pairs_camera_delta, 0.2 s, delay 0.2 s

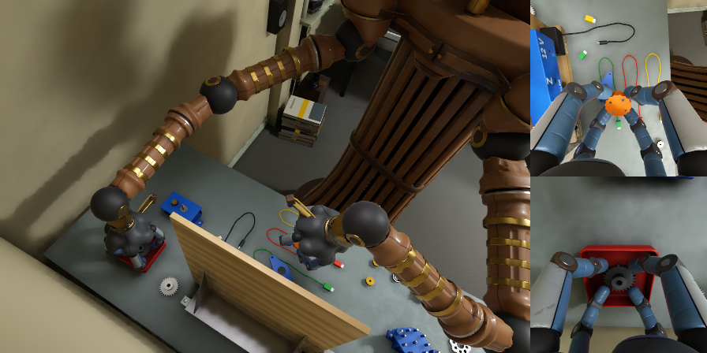R -382 221 947, -9 56 83, 32 80 -51, 55, tips 0 -37 178, 34 0 178, 0 38 178, -36 -1 179. L 92 167 810, -31 29 91, -10 -96 27, 35, tips 0 26 178, 27 -1 179, 1 -28 179, -27 -2 179. Base. Camera 965, 9 -55 -83

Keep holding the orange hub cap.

R: position x=+4 y=-22 z=-33 rotation rx=+0.2 ry=-1.1 rz=-1.3 grip=+25 thumb thumb_x=+0 thumb_y=-14 thumb_z=+0 index index_x=+16 index_y=+0 index_z=+0 middle middle_x=+0 middle_y=+14 middle_z=+0 ring ring_x=-15 ring_y=+0 ring_z=+0 | L: position x=+0 y=+0 z=+0 grip=-15 thumb thumb_x=+0 thumb_y=-15 thumb_z=-7 index index_x=-29 index_y=-1 index_z=-17 middle middle_x=+0 middle_y=+23 middle_z=-12 ring ring_x=+30 ring_y=+0 ring_z=-18 | base forward=+0 left=+0 turn_left=+0.0
